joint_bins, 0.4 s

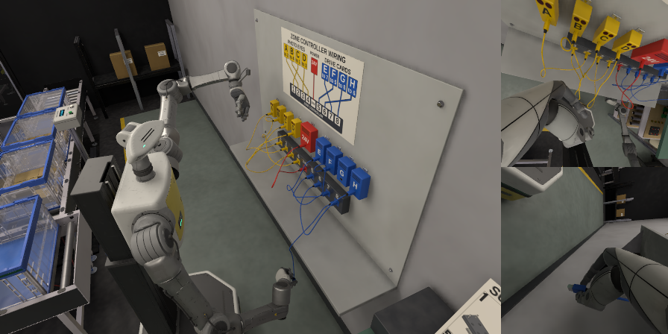R joints 15 19 -35 60 -88 38 29, 560 -51 492, 68 26 -69, -40 92 -5, 3, tips 16 36 134, 17 64 135, 7 47 80, -11 44 71. L joints 106 110 -99 93 -40 92 -111, 437 401 1171, -25 -89 -38, -38 -27 88, 10, tips 15 -32 134, 16 -69 135, 7 -47 80, -11 -43 71. Torso joints 630. Base. Camera 365 -898 1856, 5 80 -60, 99 -14 -10

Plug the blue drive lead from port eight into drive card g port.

128 128 128 128 128 128 128 0 130 146 121 132 111 120 128 128 126 128 128 125 128 128 128 128 128 128 128 26 128 128 128 128 128 128 128 128 128 128 128 128 128 128 128 128
